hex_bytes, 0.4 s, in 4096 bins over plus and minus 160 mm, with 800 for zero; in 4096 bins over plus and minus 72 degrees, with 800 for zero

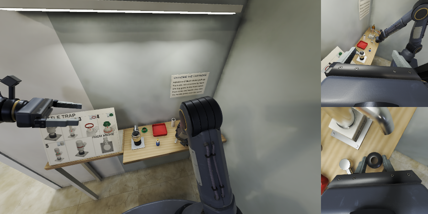R 198 667 444, 34 88 34, 71 0 -71, 45. L -307 260 292, 82 43 39, 48 -12 -87, 110. Base. Camera 684, 0 62 79, 100 0 0

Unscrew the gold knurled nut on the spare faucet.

82D7F57B1800800800796800800800800800800000800800800
